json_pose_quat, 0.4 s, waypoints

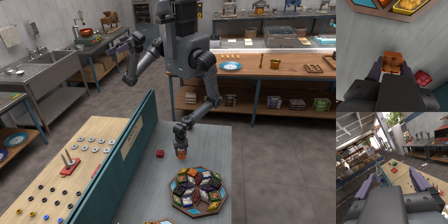R 502 -1 775, 95 30 -8, 27 -93 -26, 94. L 293 277 64, 0 0 -100, 88 -48 0, 50. Base. Camera 954 1166 1143, -46 -70 -55, -80 59 -8
{"right": {"position": [0.502, -0.001, 0.775], "rotation": [0.192, -0.734, -0.015, -0.651], "gripper": 0.094}, "left": {"position": [0.293, 0.277, 0.064], "rotation": [0.002, 0.860, 0.511, 0.000], "gripper": 0.050}, "base": [0.000, 0.000, 0.000]}

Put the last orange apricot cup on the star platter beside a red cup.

{"left": {"position": [0.325, 0.356, 0.093], "rotation": [0.000, 0.812, 0.584, -0.002], "gripper": 0.045}}
